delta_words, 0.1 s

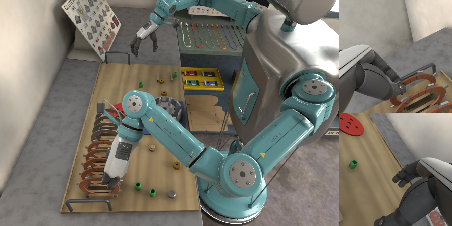R -65 581 945, 0 100 0, -89 0 -46, 79, tips 15 0 124, 24 94 125, 6 94 125. L -125 577 304, -38 93 -1, -4 0 100, 0, tips 16 -40 124, 17 -54 126, 6 -44 73. Base. Camera 1552, 6 72 69, 100 -8 0

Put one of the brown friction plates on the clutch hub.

R open 1t500500500i500500500m500500500 L right 0t501491496i502509496m500500497 B500500500
